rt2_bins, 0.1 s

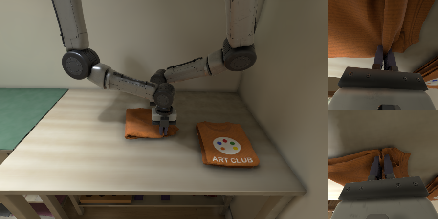R 213 2 806, 0 1 -100, 54 -84 -1, 10. L 95 -85 809, -1 1 -100, 55 -84 -1, 8. Base. Camera -397 -343 1308, 73 38 -57, 48 -88 3

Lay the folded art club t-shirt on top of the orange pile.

0 128 128 128 128 128 128 241 129 126 128 129 129 128 167 128 128 128
